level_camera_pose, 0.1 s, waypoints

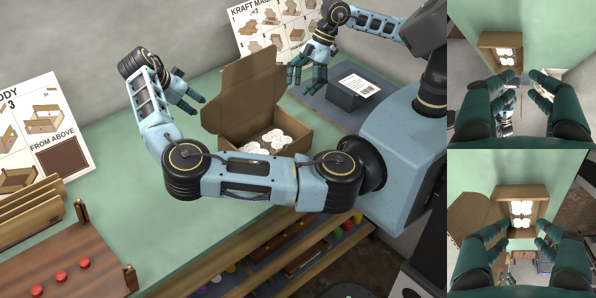R 223 813 1129, -35 90 -28, 63 0 -78, 42, tips 19 -27 131, 19 31 131, -19 30 131, -19 -31 132. L -80 767 992, 51 76 40, -63 2 78, 21, tips 19 19 131, 19 -18 131, -19 -19 131, -19 19 131. Base. Camera 1808, 0 69 73, 100 0 0
R556703532465590472563500422042t500500500i500500500m500500500r500500500 L480692498551576540437502578021t500500500i500500500m500500500r500500500 B500500500

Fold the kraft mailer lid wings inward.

R560694541444570455563500422029t500506500i500492500m500492500r500508500 L480692498550577540436502577022
